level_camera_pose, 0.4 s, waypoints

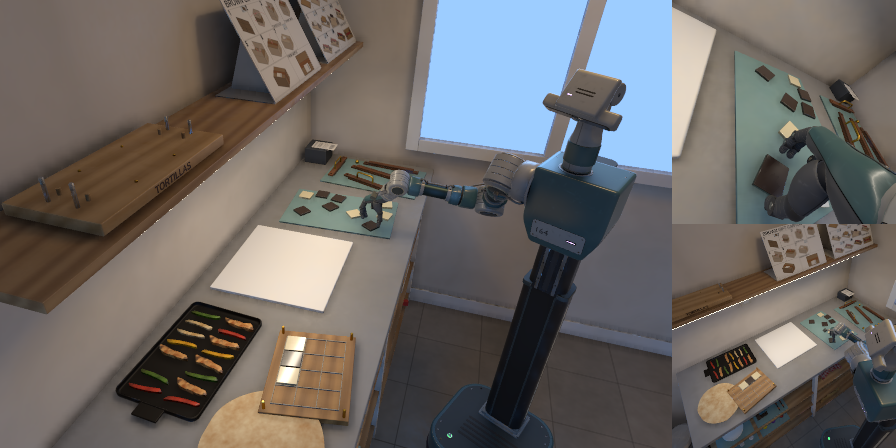R 170 965 1568, 0 100 -1, -64 0 77, 62, tips 15 8 124, 24 85 125, 7 86 126, -10 40 66, -22 39 59. Base. Camera 1009, 2 53 84, 100 -3 0
R543741642500600499436500577062t500500500i500500500m500500500r500500500l500500500 B500500500

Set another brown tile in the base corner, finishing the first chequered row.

R542747642500600499435500576062m500501500
